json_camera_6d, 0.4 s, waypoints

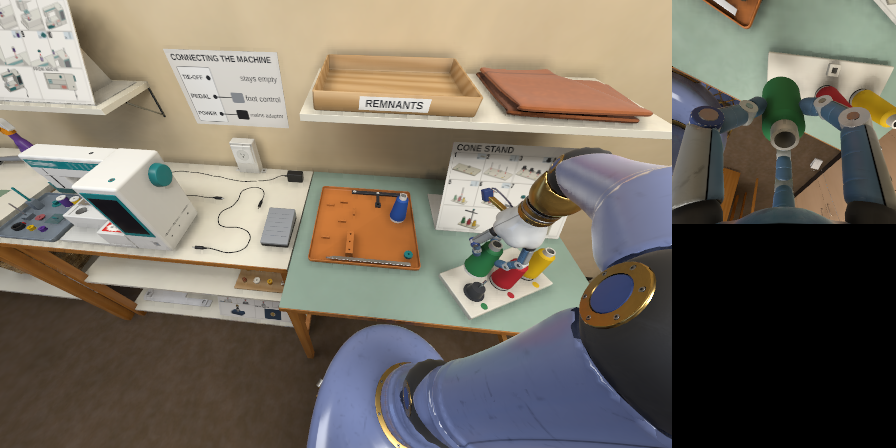R 365 67 554, 1 56 83, 100 5 -4, 39, tips 0 -29 146, 23 13 146, -24 13 146. Base. Camera 1469, 0 -64 -77
{"arm": {"position": [0.365, 0.067, 0.554], "rotation": [0.067, -0.824, 0.562, 0.998, 0.051, -0.044], "gripper": 0.039, "thumb": [0.000, -0.029, 0.146], "index": [0.023, 0.013, 0.146], "middle": [-0.024, 0.013, 0.146]}, "base": [0.000, 0.000, 0.000]}

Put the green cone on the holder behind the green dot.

{"arm": {"position": [0.397, 0.085, 0.547], "rotation": [0.067, -0.819, 0.569, 0.998, 0.051, -0.044], "gripper": 0.024, "thumb": [0.000, -0.013, 0.140], "index": [0.005, 0.004, 0.138], "middle": [-0.003, 0.002, 0.136]}, "base": [0.000, 0.000, 0.000]}
